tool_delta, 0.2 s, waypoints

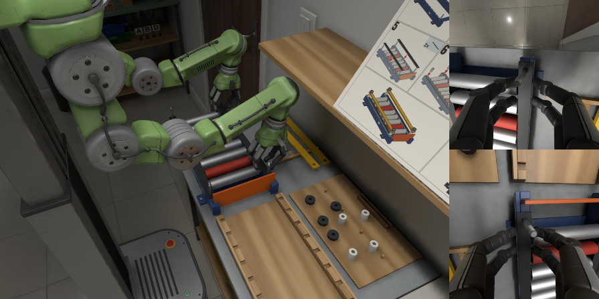R 89 734 719, -17 98 -6, -90 -18 -39, 25, tips 18 -19 147, 18 21 147, -18 20 146, -18 -20 147. L -38 734 1020, -17 98 -7, 90 19 39, 25, tips 18 21 147, 18 -20 147, -18 -20 147, -18 21 147. Base. Camera 799, -3 68 73, 100 5 0

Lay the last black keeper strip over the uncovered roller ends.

R501500500500500500505t500497499i500502500m500505500r500498499 L500500500500500500505t500502500i500497500m500497500r500501500 B500500500
